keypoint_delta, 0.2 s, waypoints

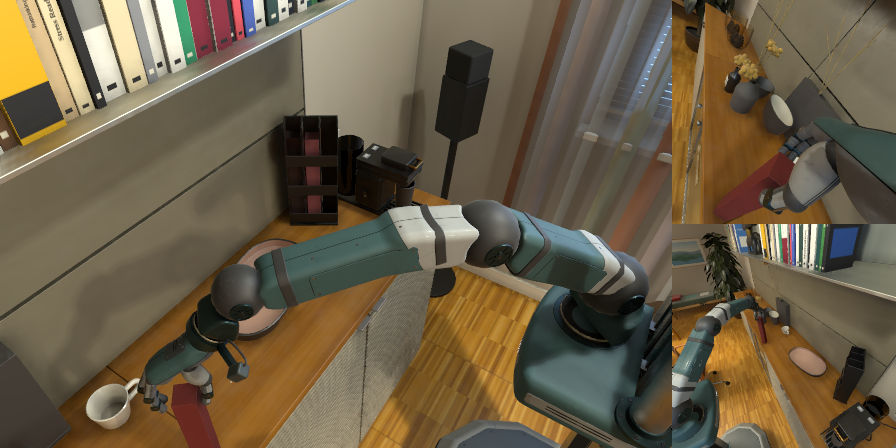R -241 721 395, 1 100 -7, -99 0 -14, 51, tips 16 14 125, 21 79 125, 4 80 126. Camera 1852, 0 66 75, 100 0 0

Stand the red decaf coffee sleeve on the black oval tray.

R500500500487500498513500502t499506500i500492500m500491500
